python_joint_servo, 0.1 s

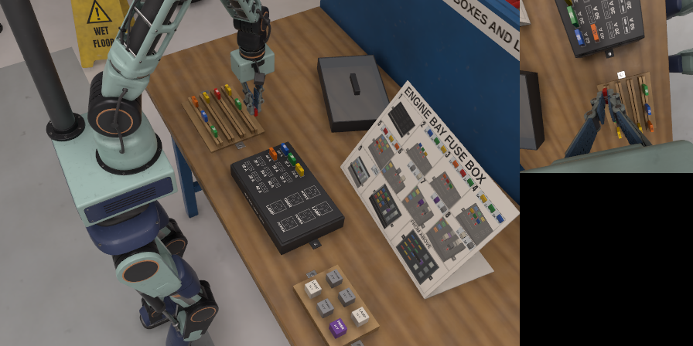R joints 19 26 38 128 -30 33 -50, 390 89 121, 1 0 -100, -100 -1 -1, 8. Torso joints 430. Base. Camera -72 -873 1156, 28 56 -78, 89 -45 -1
arm.servo_j([0.339, 0.461, 0.662, 2.241, -0.520, 0.583, -0.866])
arm.gripper.move(0.008)
torso.move(0.430)
base.move(0.000, 0.000, 0.000)

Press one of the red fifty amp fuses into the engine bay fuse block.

arm.servo_j([0.504, 0.419, 0.687, 2.271, -0.481, 0.593, -1.031])
arm.gripper.move(0.000)
